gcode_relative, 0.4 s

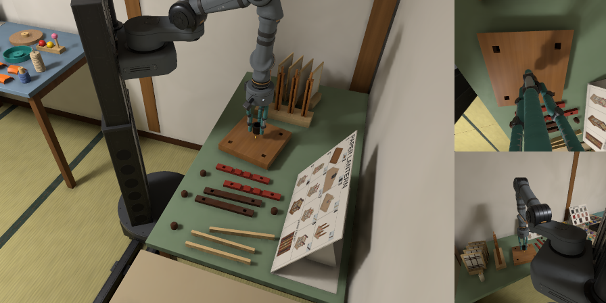R 430 -207 90, 0 1 -100, 100 -10 0, 38. Base. Camera 46 -1245 999, 18 70 -69, 97 -24 0

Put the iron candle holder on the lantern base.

G91 G1 X-0.3 Y-1.8 Z-7.6 A0.1 B0.1 C0.2 S28.9
